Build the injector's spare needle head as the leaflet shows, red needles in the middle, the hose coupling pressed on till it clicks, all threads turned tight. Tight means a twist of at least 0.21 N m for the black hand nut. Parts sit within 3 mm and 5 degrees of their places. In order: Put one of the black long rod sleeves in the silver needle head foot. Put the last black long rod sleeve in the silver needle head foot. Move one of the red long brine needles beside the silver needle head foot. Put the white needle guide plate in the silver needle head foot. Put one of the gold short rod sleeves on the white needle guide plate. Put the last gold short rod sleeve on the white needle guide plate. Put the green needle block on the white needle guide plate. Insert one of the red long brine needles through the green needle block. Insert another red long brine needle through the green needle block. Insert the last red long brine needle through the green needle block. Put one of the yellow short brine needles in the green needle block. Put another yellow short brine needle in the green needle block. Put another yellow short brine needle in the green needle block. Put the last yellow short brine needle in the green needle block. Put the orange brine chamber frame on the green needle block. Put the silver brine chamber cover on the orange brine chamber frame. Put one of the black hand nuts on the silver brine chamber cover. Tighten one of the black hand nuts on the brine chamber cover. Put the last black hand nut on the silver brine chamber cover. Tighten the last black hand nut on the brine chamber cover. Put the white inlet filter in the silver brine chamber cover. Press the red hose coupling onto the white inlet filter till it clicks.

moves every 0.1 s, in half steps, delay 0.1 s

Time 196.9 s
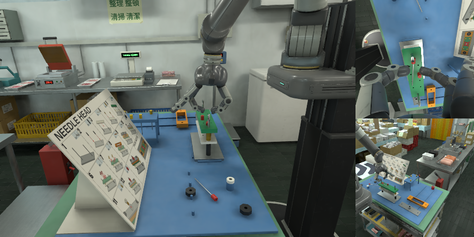C520 R525567445493600501401493515021t500477658i530621660m500521660r470619662e593422442

hold
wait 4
R500508500500498500500
R498520501
R497532499
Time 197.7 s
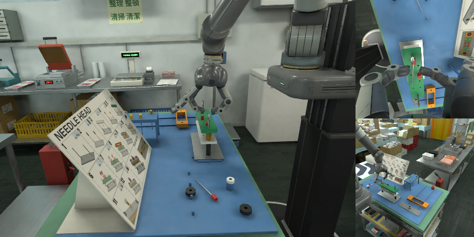C520 R525568445493600501401493514021t500477658i530621660m500521660r470619662e593423442

R497538499501500502500e467512501
R500536500e464508515
R501530502e468506514
R500520500e479506509
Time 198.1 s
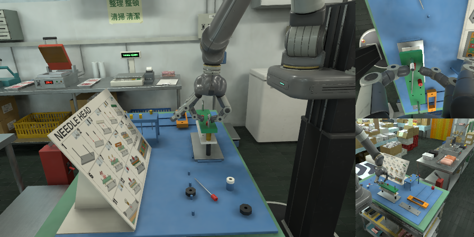C520 R525576445493600502401493514021t500477658i530621660m500521660r470619662e586425441

R501512497
hold
R501500502
hold
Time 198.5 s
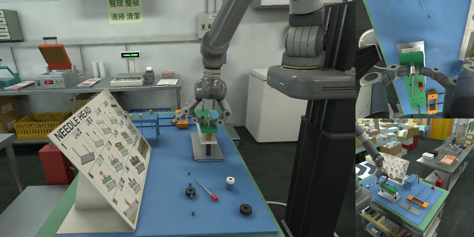C520 R525579445493600501401493514020t500477657i530621660m500521660r470619662e583426442

hold
Rt500504500i500503497m500496500
Rt500505500m500495500
hold
Rt500504500i500504496m500495500
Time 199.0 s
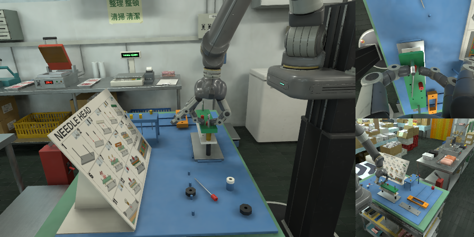C520 R525579445493600501401492514015t500480657i530621661m500518660r470619662e583426442

Rm500495500
Rt500503500m500495500
Rt500499500m500499500
Rt500501499i500503497m500497498r500504497
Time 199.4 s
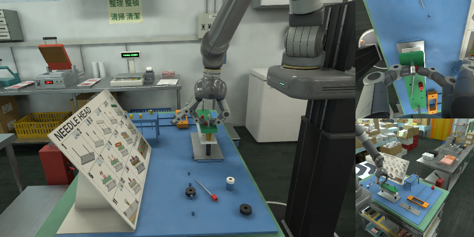C520 R525579445493600501401492514008t500483658i530620661m500514660r470619662e583426442

Rt500503498i500498501m500494496r500499501
Ri500495504r500495504
Rt500504498i500494505m500494497r500491507
Ri500496503r500492506
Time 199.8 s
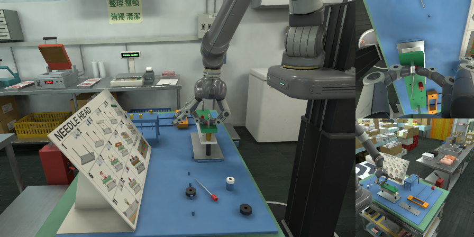C520 R525579445493600501401492514007t500483658i530614666m500512659r470618663e583426442

Rt500504498i500497502r500494504
Ri500497502r500495503
Rr500495503
Rt500504498i500498501r500494504
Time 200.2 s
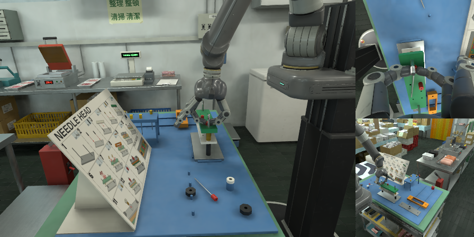C520 R525579445493600501401492514006t500483657i530609670m500512659r470608670e583426442

R500496500i500498501r500494503
R500490500i500498501
R500474500i500496502r500498501
R501456502i500496502r500496502
